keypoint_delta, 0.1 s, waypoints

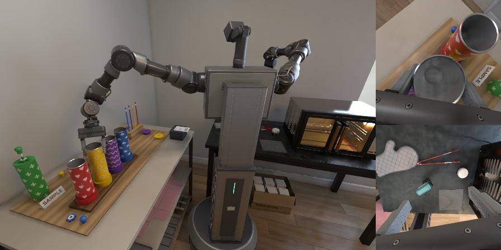R 672 347 1490, 0 100 0, 100 0 -2, 110. L -450 474 700, 13 88 -45, -96 0 -29, 73. Base. Camera 1532, 0 43 90, 100 0 0

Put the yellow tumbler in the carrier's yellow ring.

R500500500 L501504499509501503491501497 B500500500
